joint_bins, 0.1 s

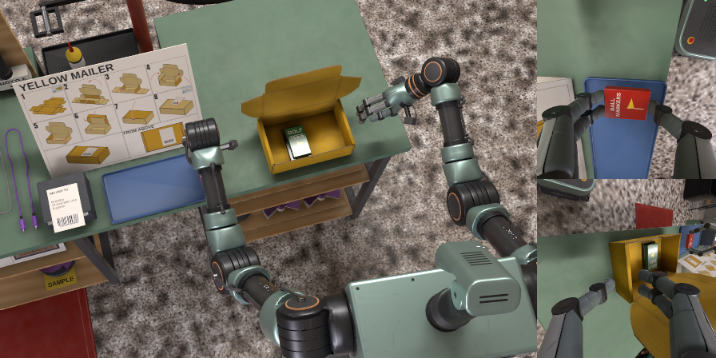R joints 44 -4 62 36 -103 -82, 620 -60 959, -4 62 -79, -5 79 62, 31, tips 0 -24 145, 12 24 147, -12 23 146. L joints 31 19 77 17 -107 2, 566 372 890, 2 0 -100, -99 -12 -2, 55, tips 0 36 145, 12 -36 147, -12 -36 147. Torso joints 751. Base. Camera -72 378 2583, 33 -9 -94, -17 -99 4

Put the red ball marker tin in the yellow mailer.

128 128 127 128 128 128 63 128 128 128 128 128 128 128 128 128 127 129 142 131 127 124 80 128 128 128 128 128 128 128 128 128 128 128 128 128
